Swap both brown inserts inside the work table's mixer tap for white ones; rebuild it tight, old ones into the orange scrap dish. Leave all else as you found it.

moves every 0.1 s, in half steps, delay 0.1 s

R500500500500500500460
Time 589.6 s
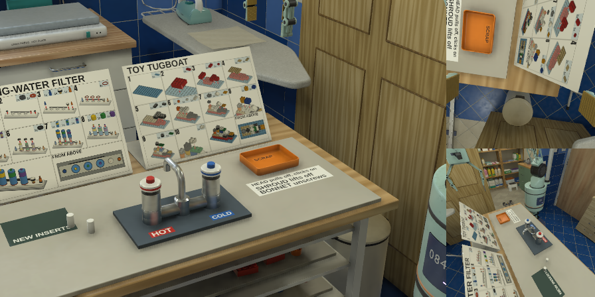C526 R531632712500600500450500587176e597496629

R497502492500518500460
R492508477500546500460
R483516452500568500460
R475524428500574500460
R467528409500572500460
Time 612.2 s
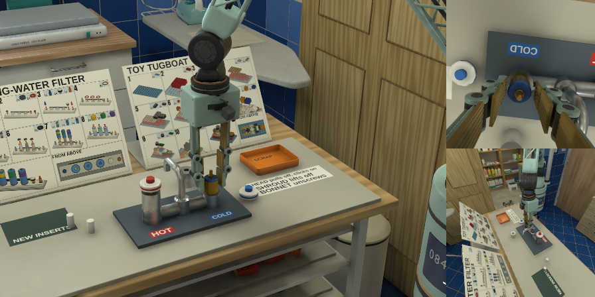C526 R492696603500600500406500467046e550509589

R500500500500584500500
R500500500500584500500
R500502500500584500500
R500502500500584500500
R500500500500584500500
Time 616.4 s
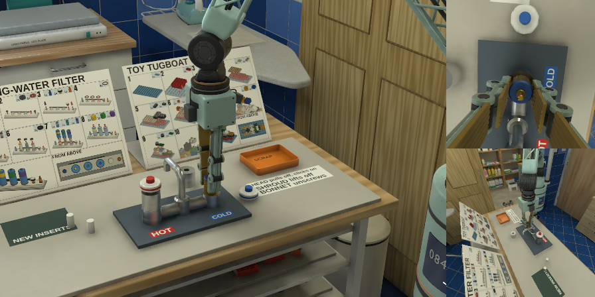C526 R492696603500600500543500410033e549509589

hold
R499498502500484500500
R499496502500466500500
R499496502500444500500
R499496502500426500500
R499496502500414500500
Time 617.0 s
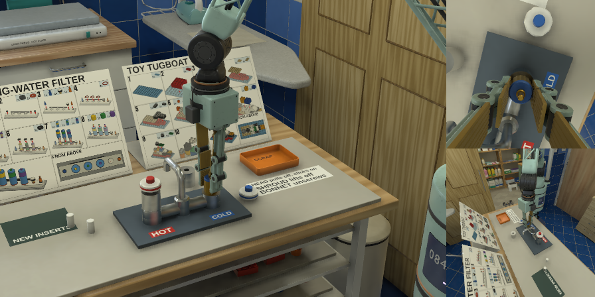C526 R492696603500600500572500431033e549509589

R499496502500412500500
R499496502500412500500
R497496501500414500500
R497496501500414500500
R497496503500414500500
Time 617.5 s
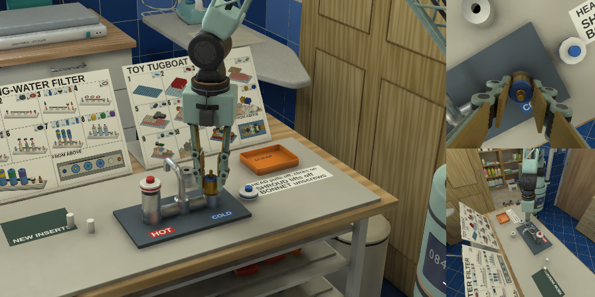C526 R492696602500600500600500500033e549509589

R497496503500412500500
R497496503500412500500
R497496503501412503500
R497496503501414503500
R495496502501414503500
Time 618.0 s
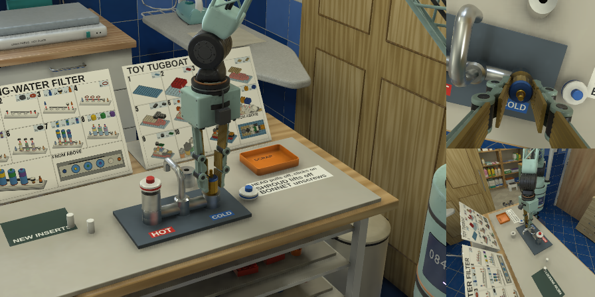C526 R493696603500600500577500564033e549509589

R495496502502412501500
R495496502501412503500
R496496500499414502500
R496496500499414502500
R496496500500412500500
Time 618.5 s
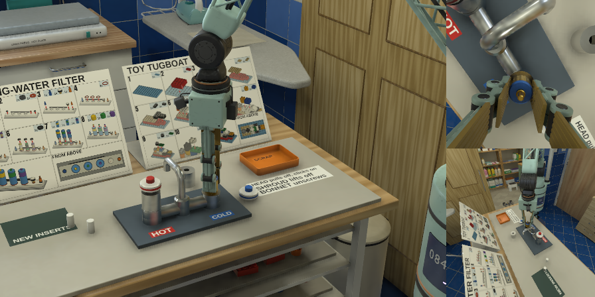C526 R493696603501600500503500600033e550509589

R496496500499412502500
R496496500499414502500
R496496500499414502500
R494496500499414502500
R496496499499412502500
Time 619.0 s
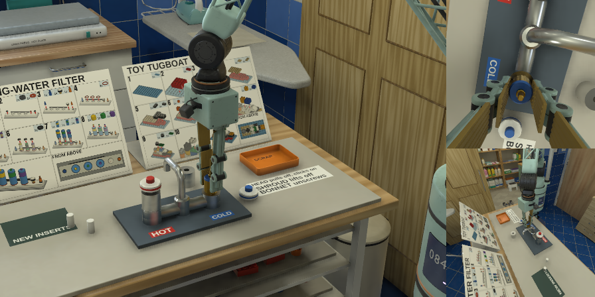C526 R493696603500600500439500579033e550509589

R496496499499412502500
R496496499500414500500
R496496499500414500500
R496496499499414502500
R496496499499412502500
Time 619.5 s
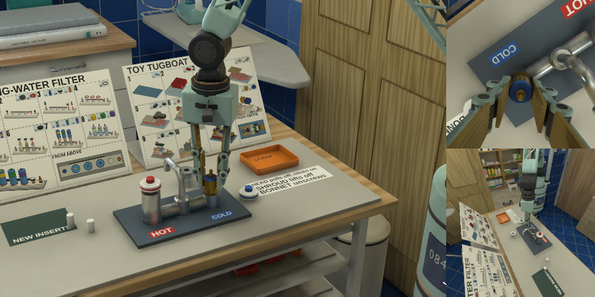C526 R492696603500600500400500507033e550509589

R497496497500412500500
R497496497500412500500
R497496497500414500500
R499496497500414500500
R499496497498414499500
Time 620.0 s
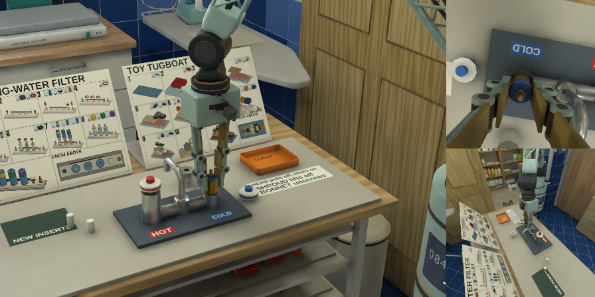C526 R492696603500600500424500435033e550509589

R499496497498418499500
R499496497500446500500
hold
hold
hold
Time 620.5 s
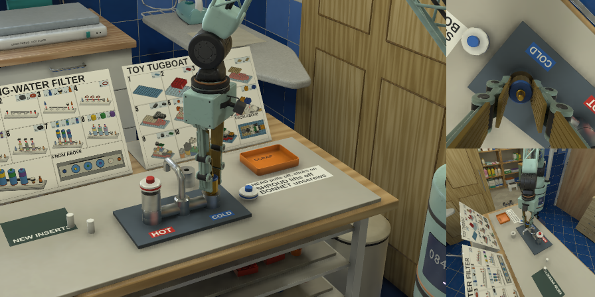C526 R492696603500600500454500411033e550509589

R498496499500500500512
hold
hold
hold
R500500500500518500500
R502500501500550500500
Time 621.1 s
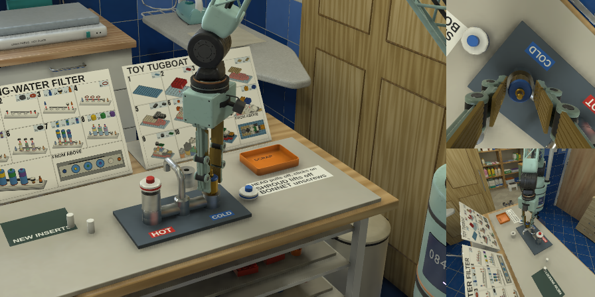C526 R492695603500600500453500412045e550509589

R500500500500574500500
R500500500500582500500
R500500500500584500500
R500500500500584500500
R500500500500584500500
